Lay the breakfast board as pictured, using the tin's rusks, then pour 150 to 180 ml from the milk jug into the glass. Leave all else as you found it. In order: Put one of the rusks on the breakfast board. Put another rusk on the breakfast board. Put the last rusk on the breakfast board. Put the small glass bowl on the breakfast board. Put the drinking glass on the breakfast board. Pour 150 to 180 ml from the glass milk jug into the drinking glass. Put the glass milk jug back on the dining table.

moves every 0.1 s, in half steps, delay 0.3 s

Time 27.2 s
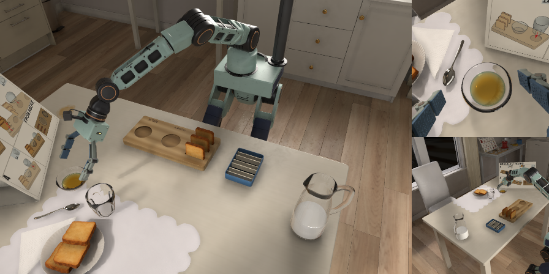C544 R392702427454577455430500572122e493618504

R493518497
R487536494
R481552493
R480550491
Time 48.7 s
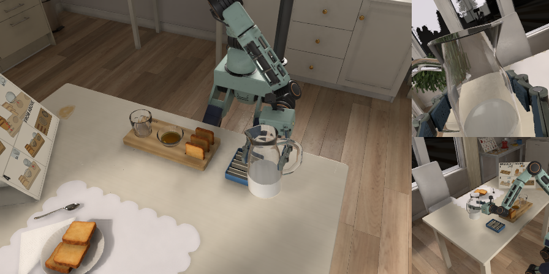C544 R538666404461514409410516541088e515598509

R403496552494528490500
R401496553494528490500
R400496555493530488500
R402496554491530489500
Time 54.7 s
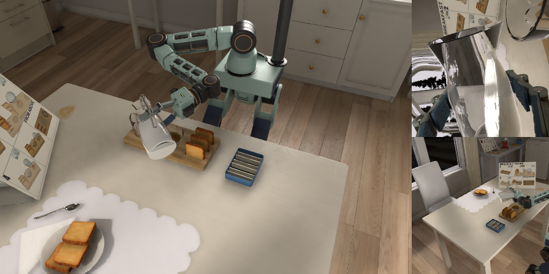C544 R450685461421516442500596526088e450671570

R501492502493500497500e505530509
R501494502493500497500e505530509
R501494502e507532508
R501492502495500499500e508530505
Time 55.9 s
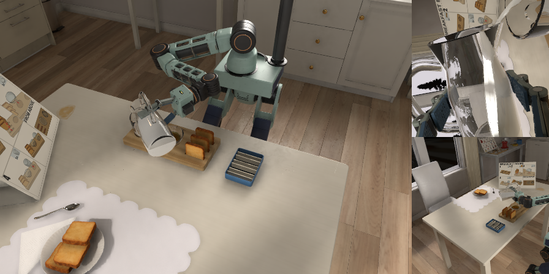C544 R450683461421515440504598519088e453683573

R501492502495500499500
R501494502495500499500
R501494502495500496500
hold
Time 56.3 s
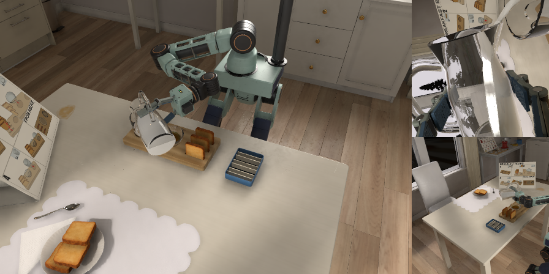C544 R450682462421514440505598517088e453684574

R501494502496500498500
R501496502495500499500
R501494502
hold
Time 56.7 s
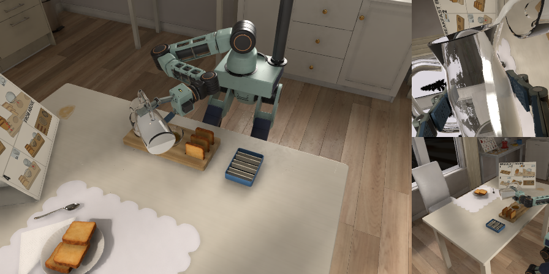C544 R450682462421515440507599515088e453685574

hold
hold
hold
hold
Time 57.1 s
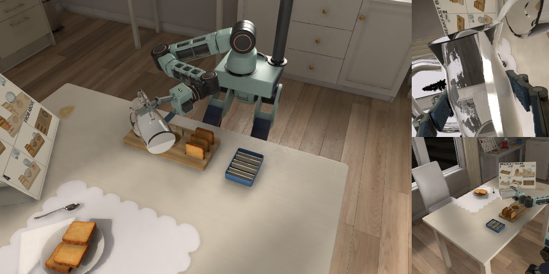C544 R450682462422514440507599514088e453685575

hold
hold
hold
hold
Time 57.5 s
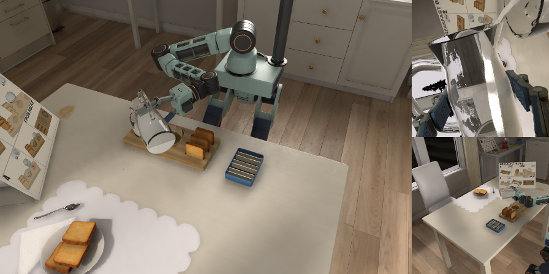C544 R450681462422514440507599514088e453685575

hold
hold
hold
hold
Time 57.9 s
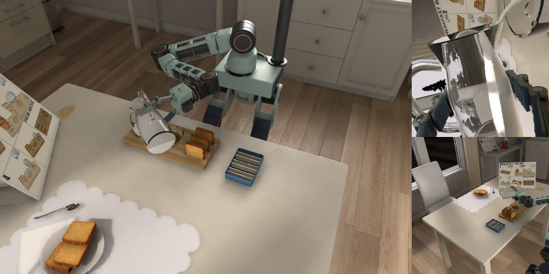C544 R450681462422514440507599514088e453685575

hold
hold
hold
hold
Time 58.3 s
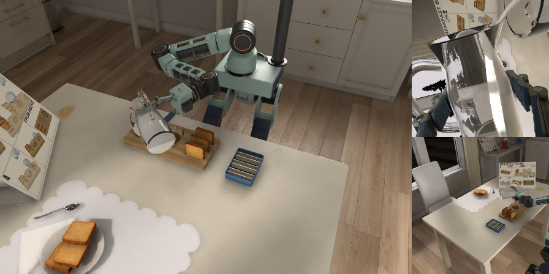C544 R450681462422514440507599514088e453685575

hold
hold
hold
hold
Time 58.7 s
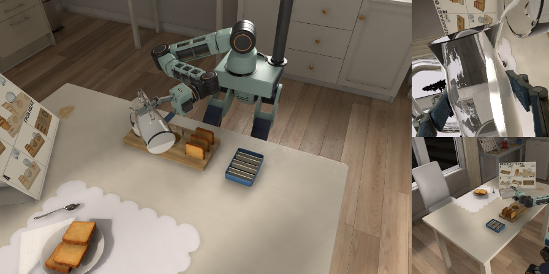C544 R450681462422514440507599514088e453685575

hold
hold
hold
hold
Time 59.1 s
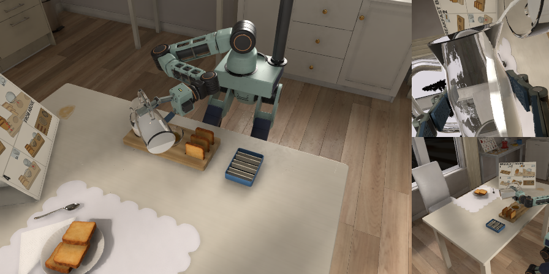C544 R450681462422514440507599514088e453685575

hold
hold
hold
hold
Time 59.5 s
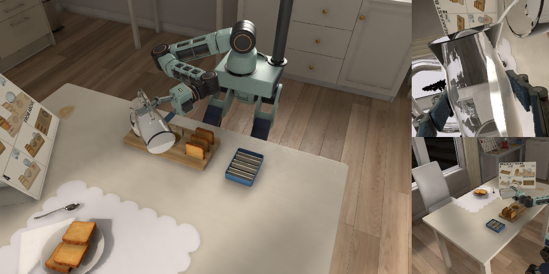C544 R450681462422514440507599514088e453685575

hold
hold
hold
hold
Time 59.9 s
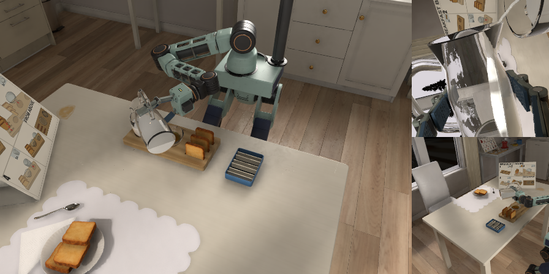C544 R450681462422514440507599514088e453685575

hold
hold
hold
hold
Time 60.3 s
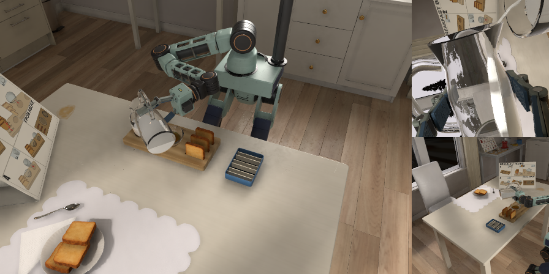C544 R450681462422514440507599514088e453685575

hold
hold
hold
hold
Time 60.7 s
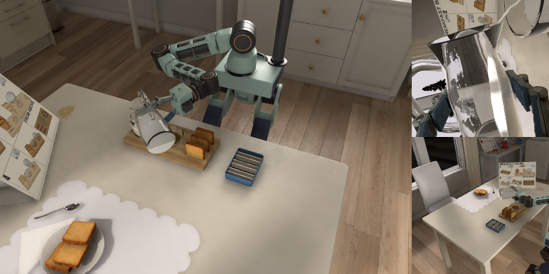C544 R450681462422514440507599514088e453685575

hold
hold
R502502499503500501500
R503506498508500505500
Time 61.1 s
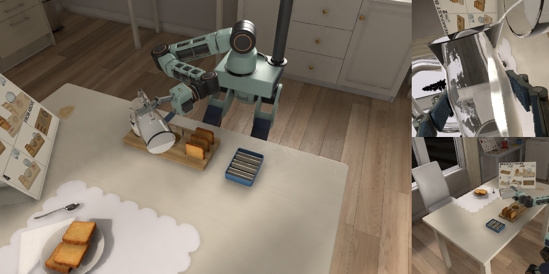C544 R450681462422514440507599514087e453685575

R502510496514500508500
R502512496518500510500
R502504496517500509500
R504494495517500509500
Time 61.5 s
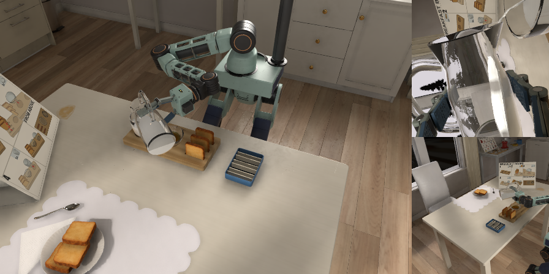C544 R450682462421514440505598517088e453684574

R506486494521500511500
R506484494523500512500
R506480491524500513500
R509474488524500513500
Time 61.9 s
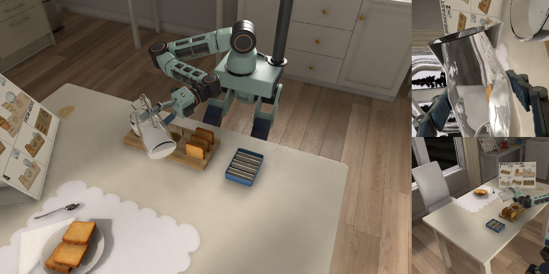C544 R450684460420517443496594534088e451677568

R510470482524502513500
R511464479527502514500
R513462476528500516500
R515460475528498516500
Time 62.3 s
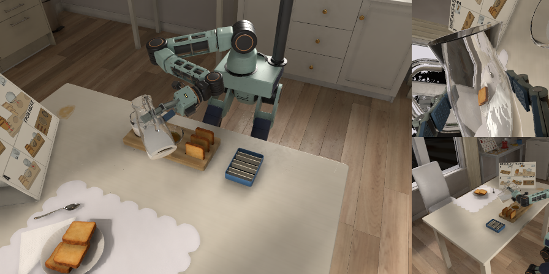C544 R452680458418520447487584553088e450668559

R516464472525500515500
R520464467525500515500
R527466463526498517500e525434441
R537468461525492515500e532410448
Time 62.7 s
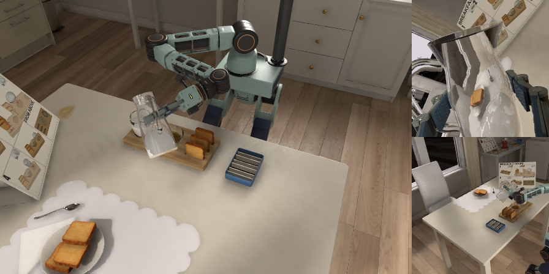C544 R455673453415522452477567570088e452656547

R559476455518486515500e541402447
R580484451513478513500e551402448
R593494449509474511500e556410450
R594496450505474509500e552444450
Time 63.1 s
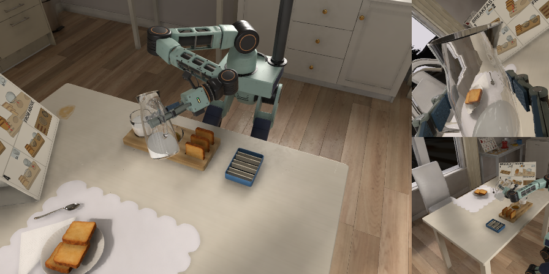C544 R462666444414520454468548582087e459639534

R597498448505474509500
R596500449505474509500
R597498448505472509500
R596498449505472509500
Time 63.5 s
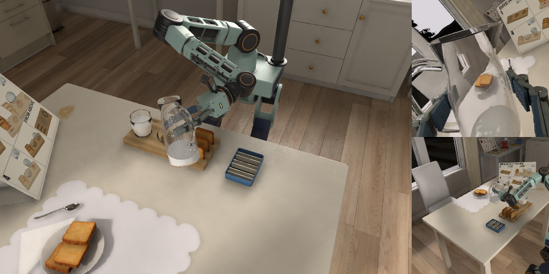C544 R482666433422516440449539577087e470626523

R594498450503472510500
R596498449503472510500
R600498449505472509500
R598496450505472509500
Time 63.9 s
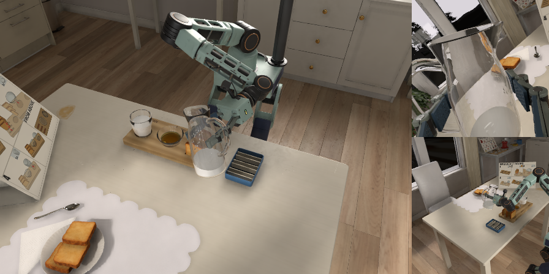C544 R500666423432514428434532568087e476625516

R597496448505472509500
R596498449506472510500
R597498451504472511500
R595498452503474510500
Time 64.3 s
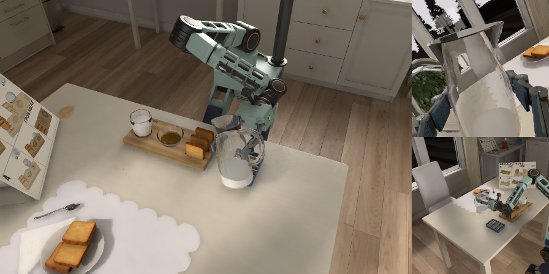C544 R524667411449512415418523552087e487625506

R597498451505474509500
R597498451506472510500
R597498451506470510500
R596498449505472509500
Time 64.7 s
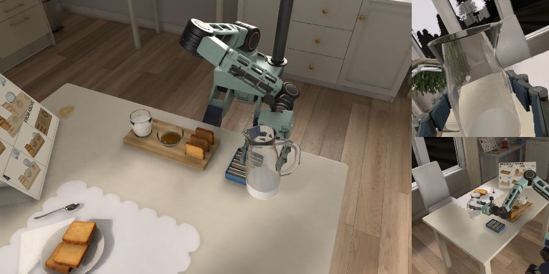C544 R542667401463512408409514538087e494625500

R590506452505474509500
R585516458505476509500e533518478
R565540468504480507500e524528478
R540560481504486502500e515540479
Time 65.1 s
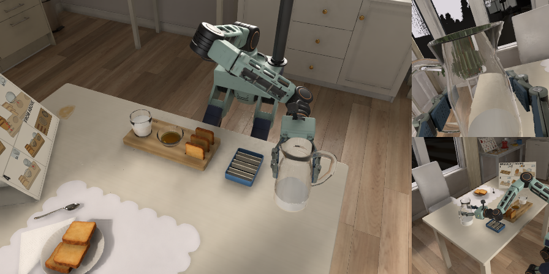C544 R563668390482514403402505519087e502626495

R515572491e507546481
R502570499e505542485
R497564502500500500500e503536489
R497546502e502530492
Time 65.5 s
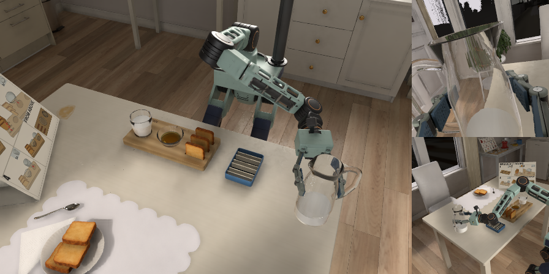C544 R578679383495516401400500505088e509635489

R499522503e498518497
Re502502499
hold
hold
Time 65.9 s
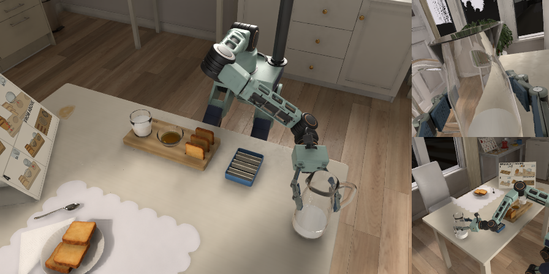C544 R578691383496516401400500504088e510641487

R500498500503500501500
hold
hold
R499498503
